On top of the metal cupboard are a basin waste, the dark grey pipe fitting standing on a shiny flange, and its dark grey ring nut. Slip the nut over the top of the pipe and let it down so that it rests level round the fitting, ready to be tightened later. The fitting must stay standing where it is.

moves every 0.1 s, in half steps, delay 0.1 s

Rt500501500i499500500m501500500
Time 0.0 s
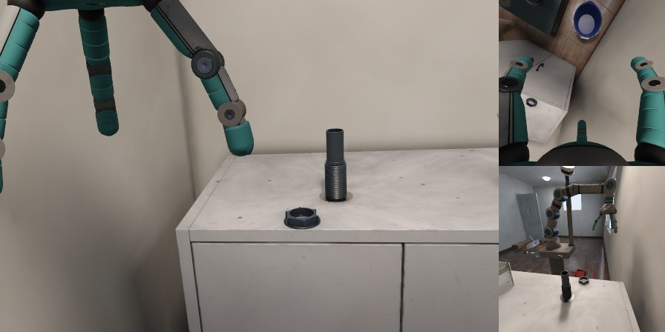C517 R469520343500600500401500516184t500394679i591553679m409553679e565452295

R509500513t500512500i490494500m510494500
R519502533500498500500
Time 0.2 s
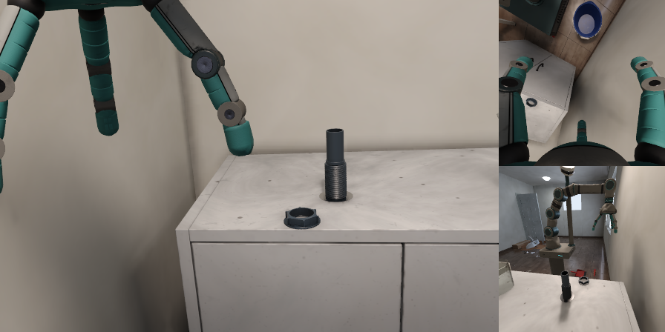C517 R469520344500600500401500516184t500398679i588551679m412551679e565452295

R533508556t500510499i491495499m509495499
R542516574500496500500t500507499i491495499m509495499
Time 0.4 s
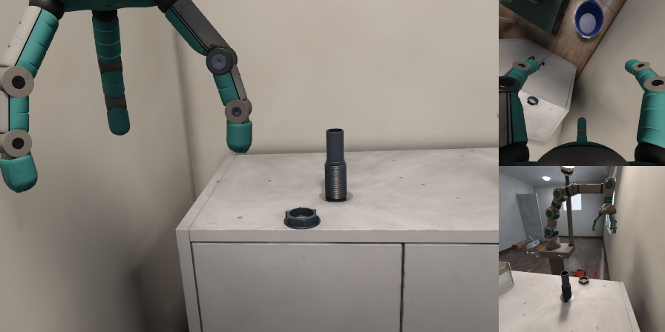C517 R473521349500600500401500515167t500407679i581547679m419547679e566451297

R549522586500496500500t500506500i490494500m509494500
R552526589500496500500t500506500i490494500m510494500
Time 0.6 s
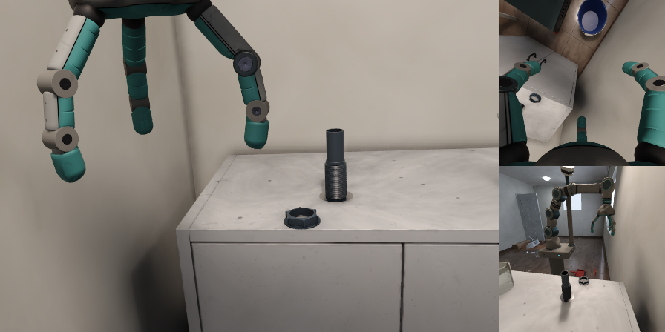C517 R478523359500600499401500513155t500411679i575543679m425543679e567452299

R554532590500496500500t500506500i489494500m511494500
R554536590502496499500t500507500i490494500m510494500
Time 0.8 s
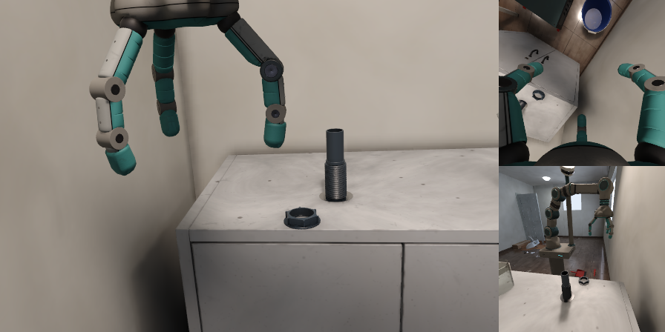C517 R484527369499600499401500512143t500415679i569540679m431540679e568452303

R552540589502496499500t500508500i490494500m510494500
R550542589502496501500t500508500i489494500m511494500
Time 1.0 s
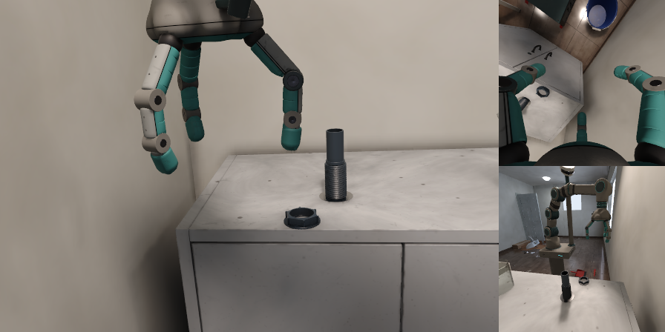C517 R490531379500600499400500510131t500419679i563536679m437536679e568453306

R551546587502496501500t500509500i490494500m511494500
R549546586502496499500t500509500i490494500m510494500
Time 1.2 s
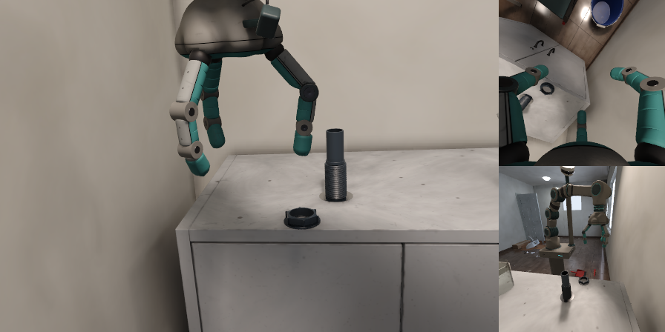C517 R495536389499600499400499508117t500425679i556532679m444532679e567455310

R549550584502496499500t500509500i490494500m510494500
R548550584502496501500t500509500i490494500m510494500
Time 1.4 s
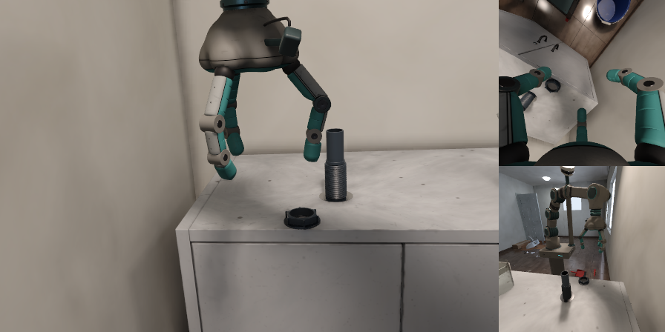C517 R500542398500600499400500506104t500431679i551529679m449529679e566457315

R548554582502496501500t500511500i490494500m510494500
R546560581502496499500t500512500i490494500m510494500
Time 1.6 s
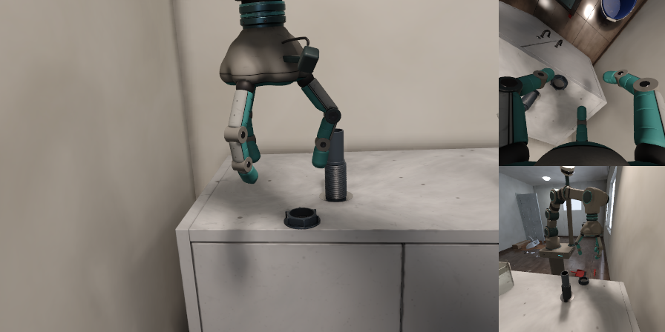C517 R506548407500600499400500505091t500437679i545526679m455526679e566460321

R543558572502496499500t500512500i496498500m505498500
R536556561502496501500t500512500i496498500m505498500
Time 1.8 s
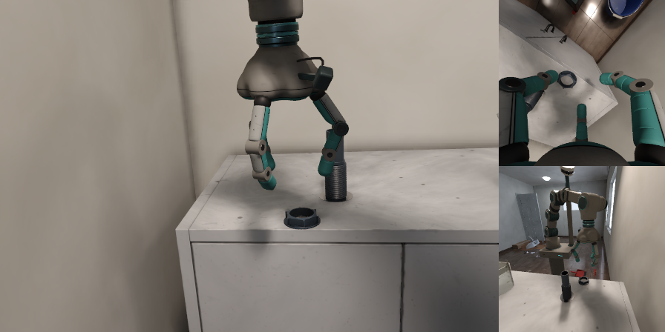C517 R510555416500600499400500503078t500445679i540523679m461523679e565464326

R526548546502496501500t500512500
R517542532500496500500t500503499i493496498m506496498
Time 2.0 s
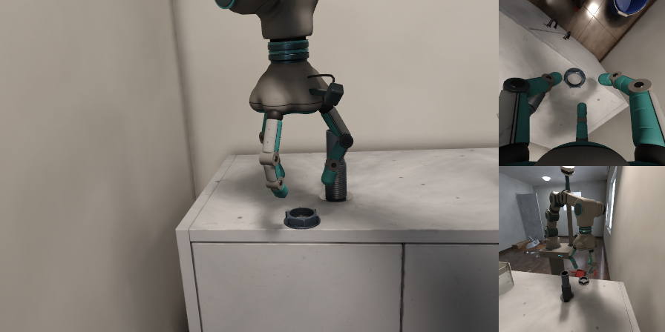C517 R514560421500600499400500501071t500452679i539522679m462522679e564467330

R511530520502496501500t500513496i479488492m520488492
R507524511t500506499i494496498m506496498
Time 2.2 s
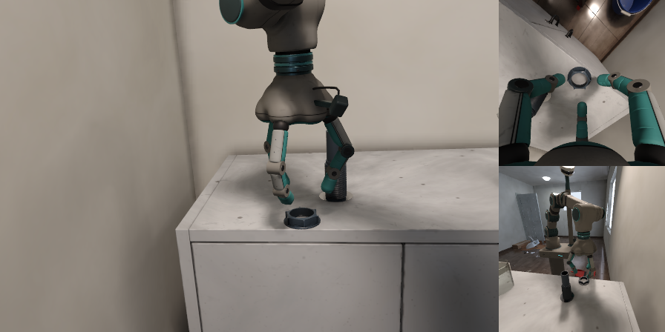C517 R515564424500600499400500500059t500455678i532518677m468518677e564468332

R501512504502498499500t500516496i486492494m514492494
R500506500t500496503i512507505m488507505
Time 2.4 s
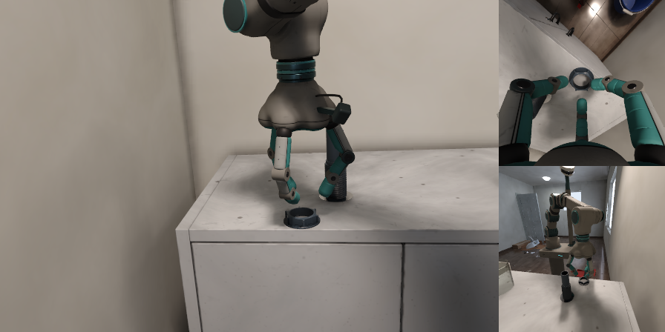C517 R515566424500600500400500499045t500463676i526515675m474515675e564469332

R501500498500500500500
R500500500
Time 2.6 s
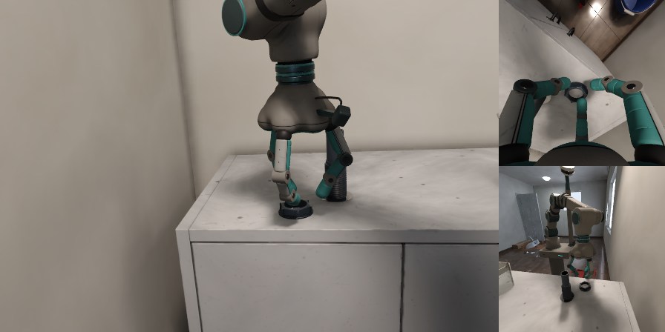C517 R515566424500600500400500499056t500460678i532518678m468518678e564469332

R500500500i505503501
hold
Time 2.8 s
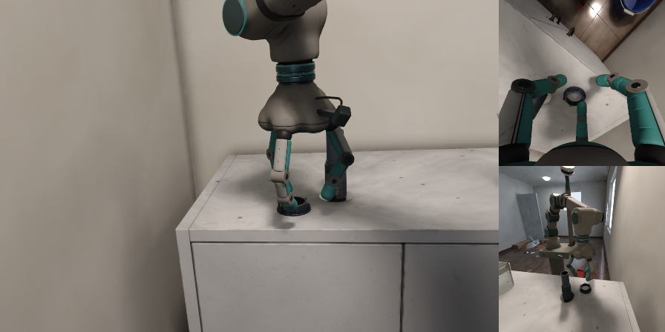C517 R515566424500600500400500499065t500457679i536521679m464521679e564469333

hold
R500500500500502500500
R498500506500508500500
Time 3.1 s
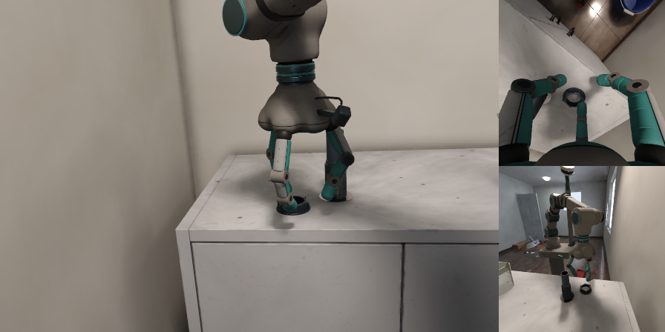C517 R515566424500600500400500499066t500457679i537521679m463521679e564469332

R498500514500516500500
R498500520500526500500
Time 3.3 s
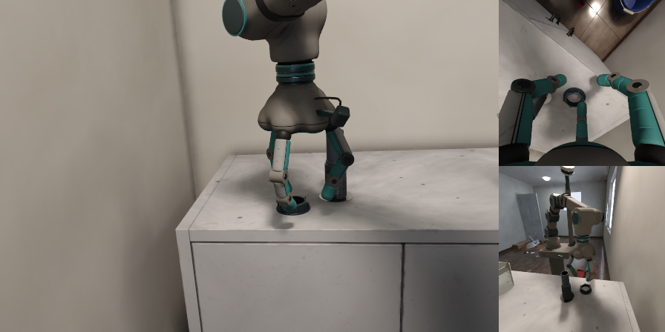C517 R515566425500600500400500503066t500457679i537521679m463521679e563470334

R496502526500532500500
R496504528500536500500
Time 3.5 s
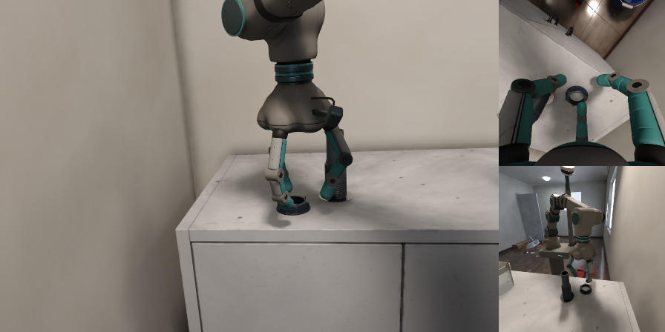C517 R515566428500600500401500515066t500457679i537521679m463521679e562472336

R498508529500536500500
R498508529502536501500
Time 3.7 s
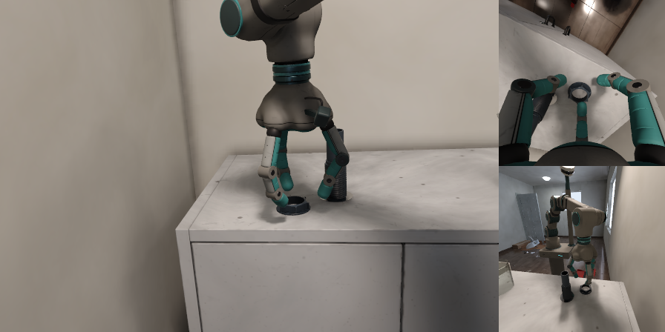C517 R514567431500600500404501528066t500457679i537521679m463521679e561475338

R498512527502536501500
R497516524500536500500
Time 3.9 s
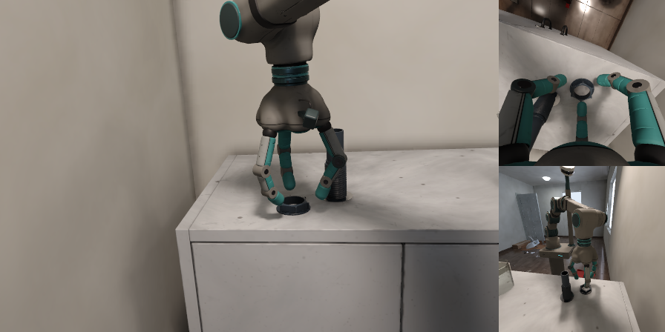C517 R514568434500600500409500541066t500457679i537521679m463521679e560477340

R497520522500536500500
R498520514500536500500
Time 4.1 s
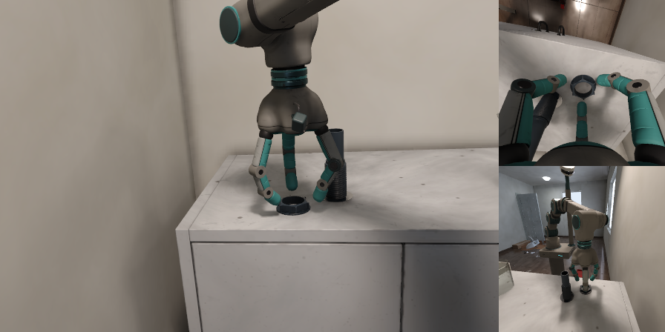C517 R513569436500600500414500551066t500457679i537521679m463521679e560479341

R498518508502536501500
R499512504502536501500
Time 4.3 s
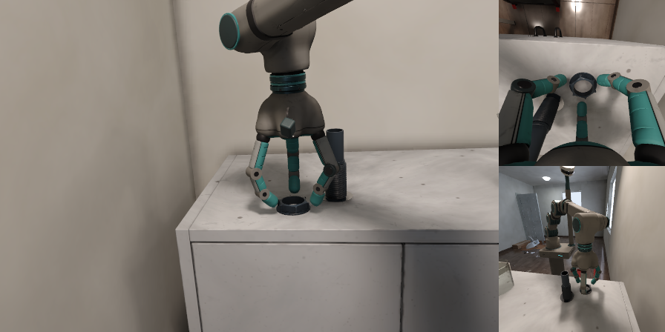C517 R513572438501600500424501565066t500457679i537521679m463521679e559482343

R499510502500534500500
R499508502500528500500
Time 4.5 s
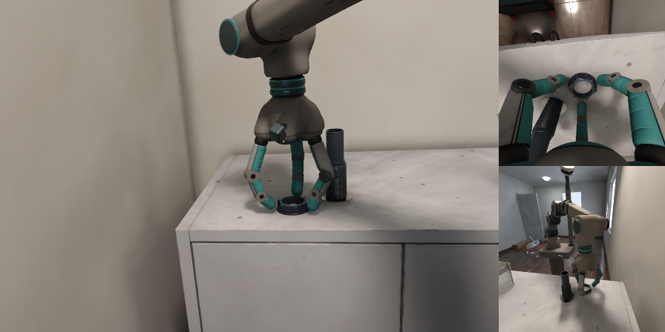C517 R513573438500600500434500575066t500457679i537521679m463521679e559482344

R500506500500520500500
hold
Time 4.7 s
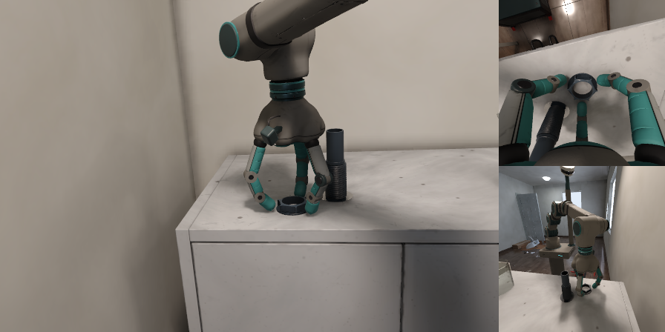C517 R513574438500600500441500581066t500457679i537521679m463521679e558482344

R500500500500502500500
R500500500
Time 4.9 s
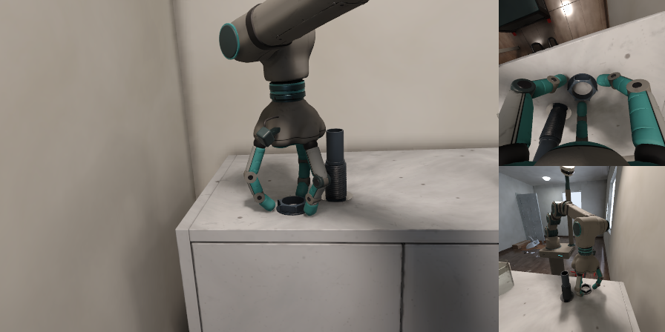C517 R513574438501600500444500583066t500457679i537521679m463521679e558482344

hold
hold
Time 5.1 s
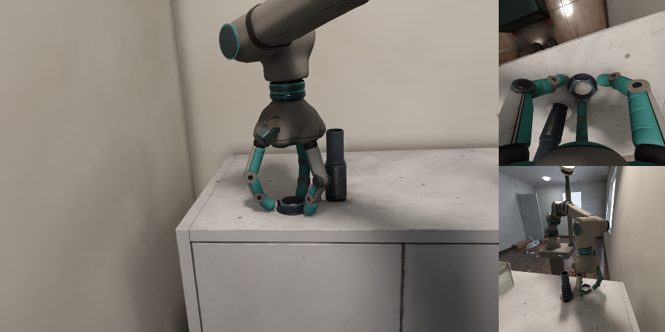C517 R513575438501600500444500583066t500457679i537521679m463521679e558482344

hold
Rt500506500i496498500m505497500
hold
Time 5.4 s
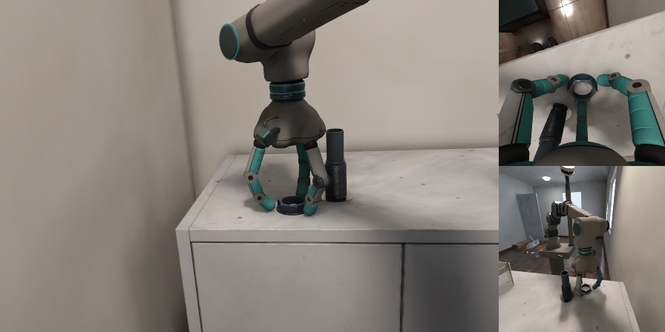C517 R513575438501600500443500582064t500458679i536521679m464521679e558482344

Rt500506499i496498500
Rt500506499i496498500m505497499
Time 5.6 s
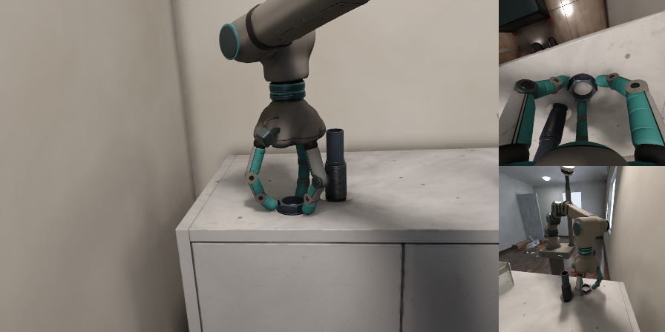C517 R513575438501600500443500582056t500463679i533519679m468519679e558482344

Rt500506500i496498500m505497500
Ri496498500m505497500
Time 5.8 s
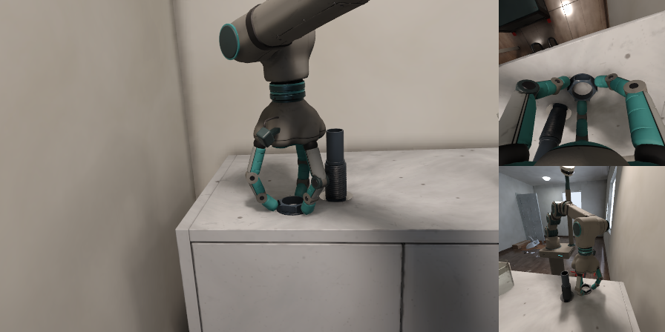C517 R513575438501600500443500582050t500467679i531518679m470517679e558482344

Rt500504500i496497500m504497500
Rt500502499i498499499m502498499
Rt500506497i493496497m507496496
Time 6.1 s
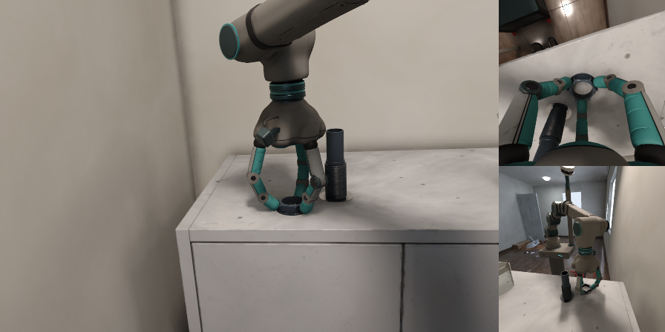C517 R513574438501600500443500582047t500468679i530517679m471517679e559482344

Rt500510496i489493495m512493494
Rt500511495i487493494m514492493
Rt500510496m513492494
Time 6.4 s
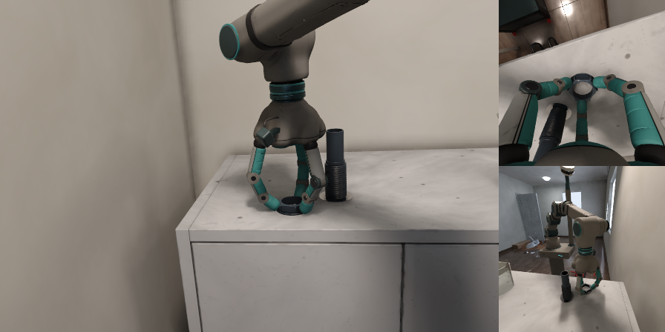C517 R513575438501600500443500582046t500469679i530517679m472516679e558482344

hold
hold
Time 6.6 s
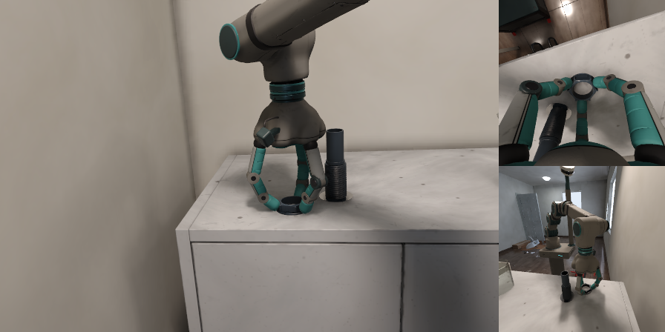C517 R513575438500600500443500582045t500469678i530517679m472517679e559482344

R500490500
R502476501
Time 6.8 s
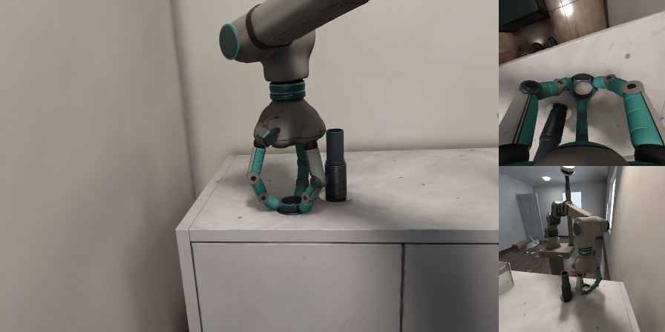C517 R513574438501600500443500582045t500469678i530517679m472516679e559482344

R502458501
R502444501
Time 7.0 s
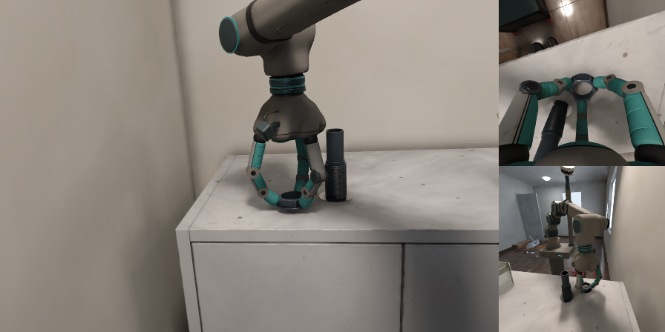C517 R513570438500600500443500582045t500469678i529517679m472516679e559481343

R505426504
R511412505
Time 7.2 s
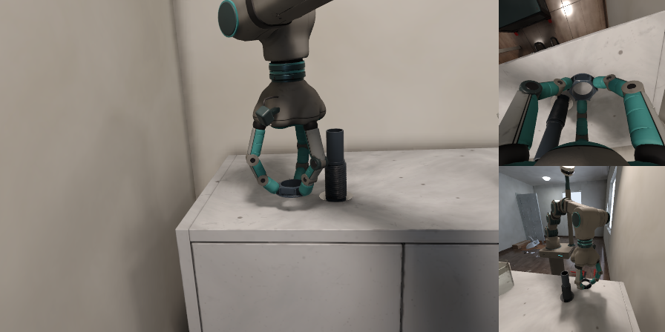C517 R514562439500600500443500582045t500469678i529517679m472516679e560479343

R519408508
R524412511
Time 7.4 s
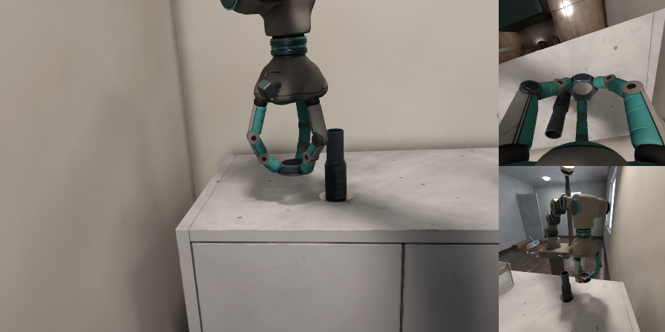C517 R515552439500600500443500582045t500469678i529517679m472516679e561478342

R536420517
R548432521
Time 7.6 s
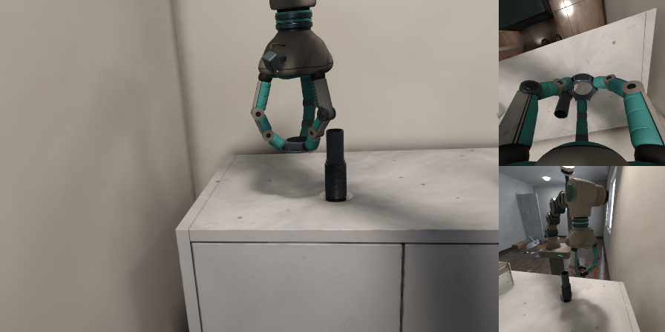C517 R519543441500600500443500582045t500469678i529517679m472516679e562477343

R557456526
R557480526
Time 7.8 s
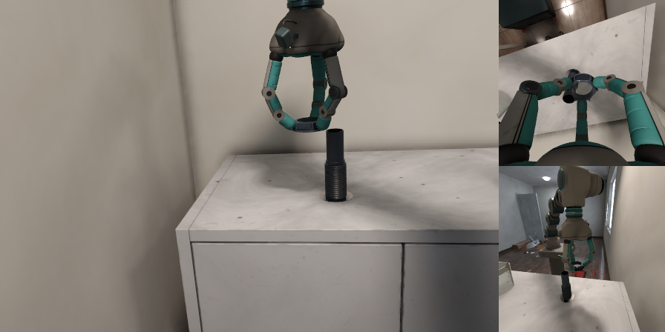C517 R525537444500600500443500582045t500469678i529517679m472516679e565477345

R550500522
R536508517
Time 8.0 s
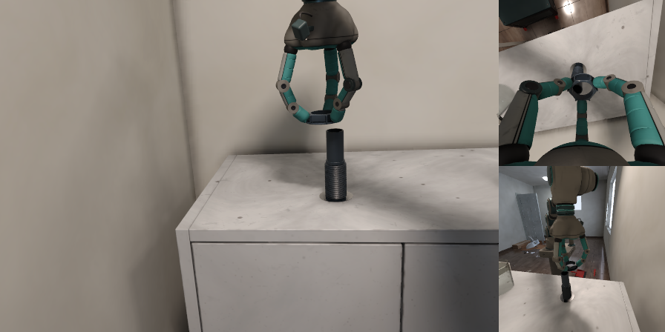C517 R531537447500600500443500582045t500469678i529517679m472516679e567478346

R524512511
R513508506
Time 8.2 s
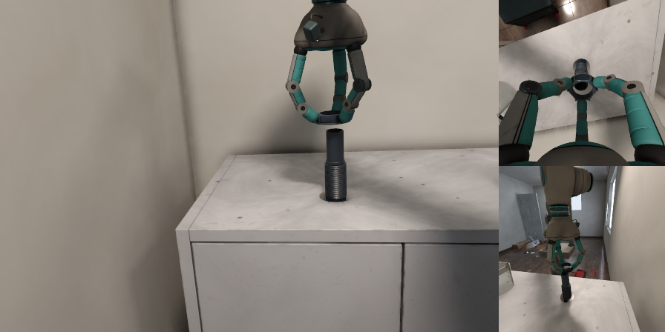C517 R534538448500600500443500582045t500469678i529517679m472516679e568478347

R507504504
hold
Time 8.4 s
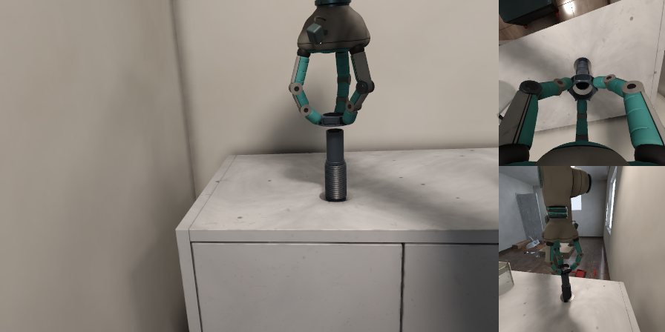C517 R535539449500600500443500582045t500469678i529517679m472516679e568478347

R502500501
hold
hold
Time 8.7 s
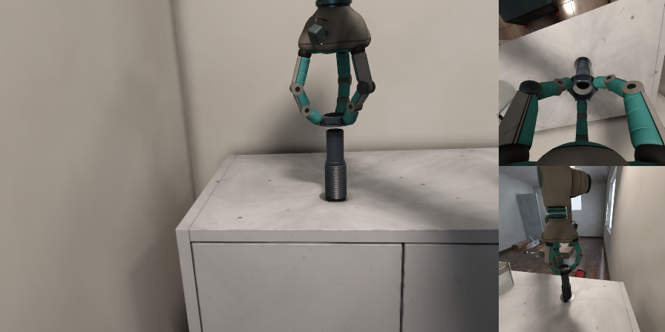C517 R535539449500600500443500582045t500469678i529517679m472516679e568478347

hold
R498506499
R498512499
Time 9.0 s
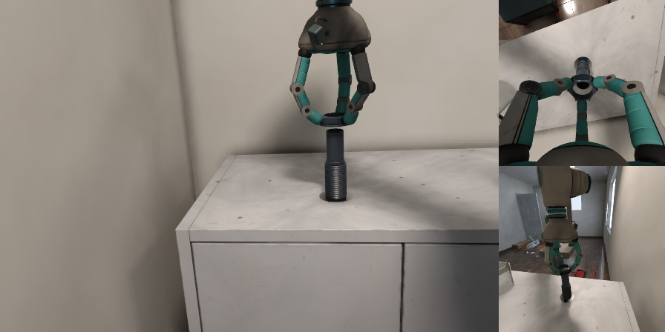C517 R535540449500600500443500582045t500469678i529517679m472516679e568478347

R498522499
R500530500
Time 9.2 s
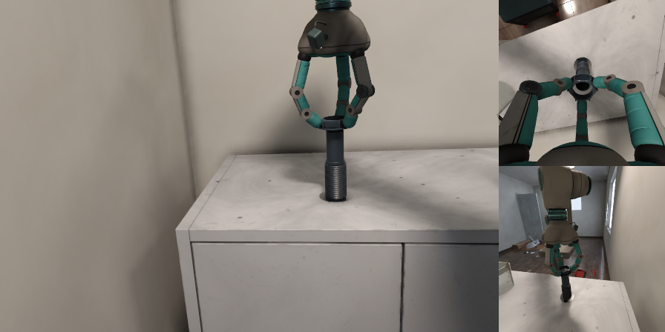C517 R534542449501600500443500582045t500469678i529517679m472516679e568478347

R500542500
R500546500
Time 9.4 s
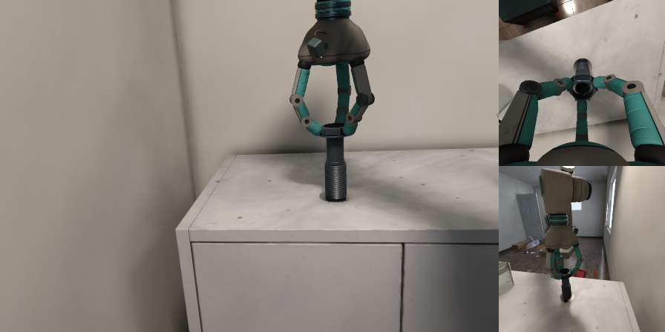C517 R534546449501600500443500582045t500469678i529517679m472516679e568478347

R500546500
R500540500t500509497i486493494m514493494
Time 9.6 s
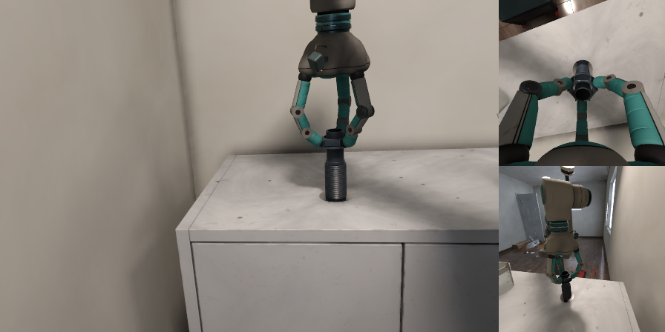C517 R534552449501600500443501582045t500469678i529517679m472516679e568479347

R500528500
R500520500
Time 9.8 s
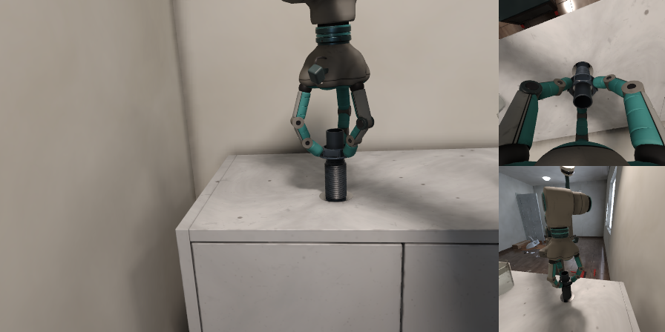C517 R534555449501600500443501582045t500469678i529517679m472517679e568479347

R500514500
R500510500
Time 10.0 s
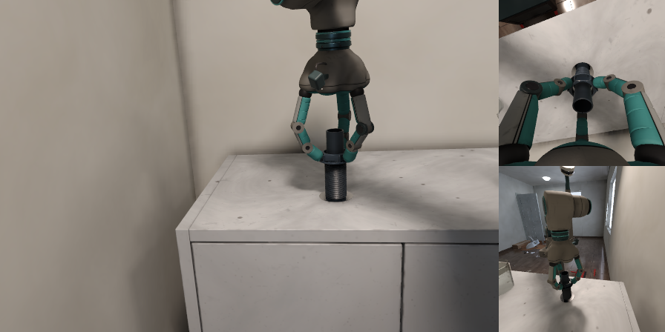C517 R534557449501600500443501582045t500469679i529517679m472517679e568479347

R500506500
R502506499
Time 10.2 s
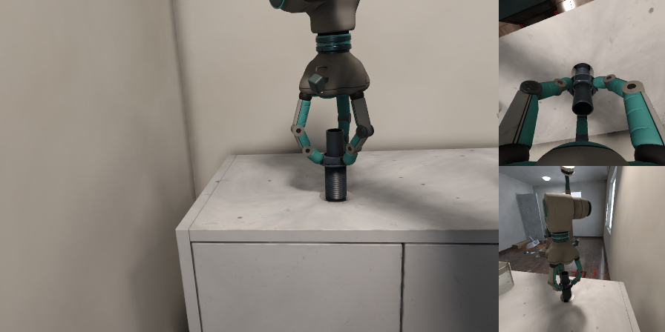C517 R534558449501600500443500582045t500469679i529517679m472517679e568479347

hold
R500500500
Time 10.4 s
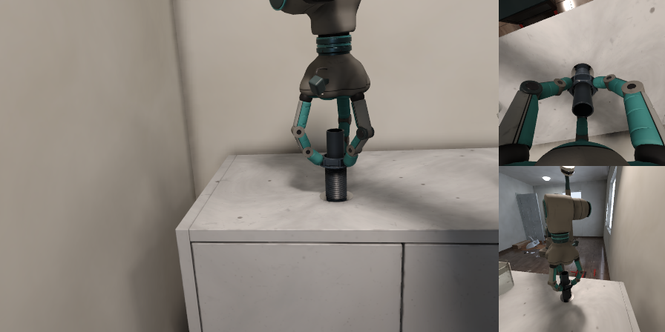C517 R535558449500600500443500582046t500469679i529517679m472517679e568479347

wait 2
Rt500507498i490495496m511494496
Rt500502499i496498499m504498499
Rt500499500i501501500m499501500
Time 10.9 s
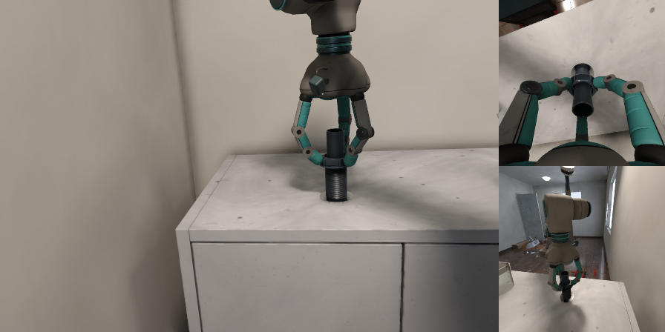C517 R535558449500600500443500582046t500468679i530518679m472517679e568479347

Rt500497500i503502500m497502500
Rt500495500i505503500m495503500
Rt500489500i509505500m491505500
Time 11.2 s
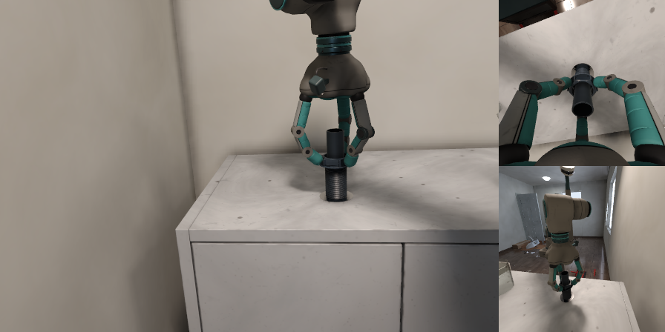C517 R534558449501600500443500582050t500467679i531519679m470518679e568479347

Rt500491500i505503500m493503500
Rt500495500i503501500m496502500
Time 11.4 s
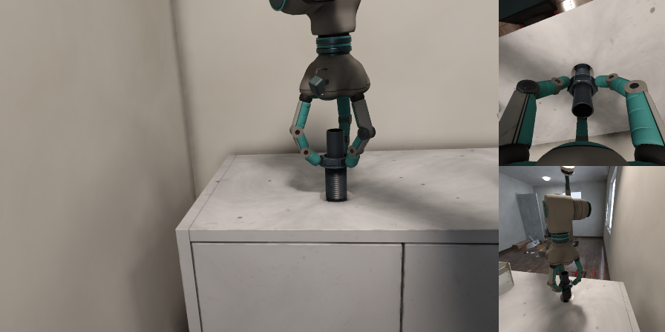C517 R534558449501600500443500582062t500460679i536521679m465521679e568479347

hold
hold
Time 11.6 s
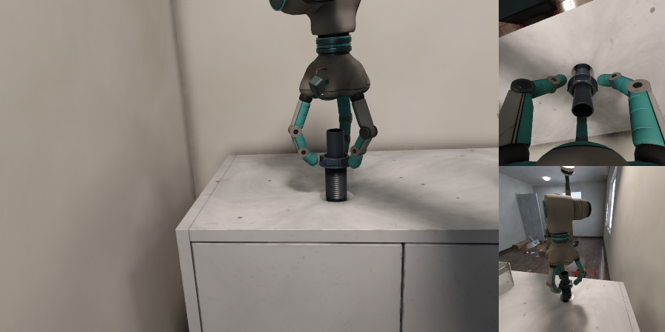C517 R534558449501600500443500582066t500457679i537522679m463521679e568479347

R500498500
R500482500
R500462500
